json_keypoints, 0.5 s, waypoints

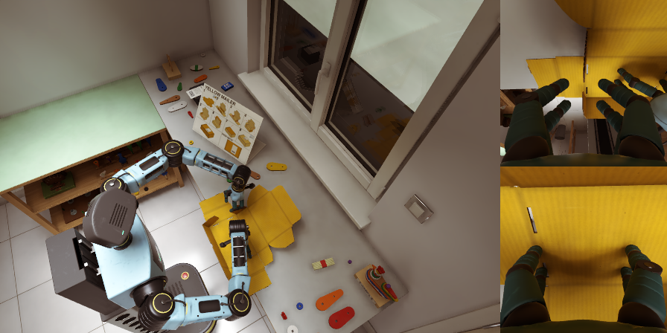R 446 -46 764, 2 0 -100, 3 100 0, 112, tips 19 -66 131, 19 66 131, -19 66 131, -19 -66 131. L 493 119 871, -25 1 -97, -4 -100 0, 40, tips 19 28 131, 19 -28 131, -19 -28 131, -19 28 131. Base. Camera 240 -523 2197, 27 49 -83, 88 -48 0
{"right": {"points": [443.3, -45.5, 884.0, 443.5, -111.4, 764.1, 447.8, 20.2, 764.1], "thumb": [18.7, -65.8, 130.7], "index": [18.6, 66.4, 130.8], "middle": [-18.6, 66.3, 130.5], "ring": [-18.6, -66.1, 131.1]}, "left": {"points": [523.0, 117.7, 987.0, 491.7, 88.8, 870.9, 494.2, 148.5, 870.7], "thumb": [18.6, 27.8, 131.1], "index": [18.6, -28.1, 130.9], "middle": [-18.6, -27.5, 131.0], "ring": [-18.6, 28.0, 131.0]}, "base": [0.0, 0.0, 0.000]}

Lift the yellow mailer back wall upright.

{"right": {"points": [438.9, -46.3, 871.7, 440.4, -107.1, 751.7, 443.5, 14.3, 751.7], "thumb": [20.3, -58.2, 134.0], "index": [18.6, 52.7, 135.1], "middle": [-18.6, 62.7, 132.2], "ring": [-18.6, -61.8, 132.5]}, "left": {"points": [530.9, 116.9, 954.2, 498.4, 88.4, 838.4, 500.6, 147.6, 838.4], "thumb": [18.6, 27.7, 131.0], "index": [18.6, -28.3, 130.8], "middle": [-18.6, -27.6, 130.9], "ring": [-18.6, 28.2, 131.0]}, "base": [0.2, 0.0, 0.000]}
